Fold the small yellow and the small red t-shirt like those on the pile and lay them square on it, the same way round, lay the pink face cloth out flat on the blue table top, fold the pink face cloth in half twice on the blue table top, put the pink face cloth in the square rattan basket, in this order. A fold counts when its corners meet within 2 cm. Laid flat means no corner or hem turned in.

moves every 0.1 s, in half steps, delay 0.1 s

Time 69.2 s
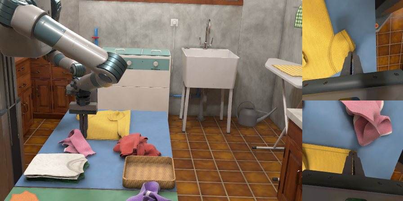C517 R425675645499600500400499499004e465572579 L403675724499600500400499500005e348595786

R516484498502500516500 L544456498499500514500
R516482498502500518500 L548450497499500514500
R518482498500502518500 L550450499499500514500e584516498
R518480498500502518500 L550448499499500514500e595504505
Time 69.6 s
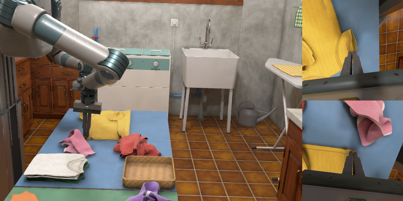C517 R427673645491600500400491499004e467568577 L410669724492600500400492500005e357598786

R516480498500500518500 L550450499500500516500e606494511
R516480498500500516500 L552448499502500516500e608486513
R516480500502500518500 L550450499502500516500e608480511
R516482498500500518500 L550448499500500516500e605476509
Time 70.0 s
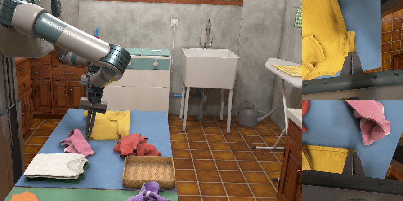C517 R430670645482598499402482500004e469564575 L418661724484599500401484500005e372598787

R518482498500500518500e507476493 L550450499500500516500e601472510
R518486498500500518500e508480495 L552454499500500516500e599470508
R518488500502500518500 L550460499500500516500e593470503
R518494500502500518500 L552476499500500516500e586472499
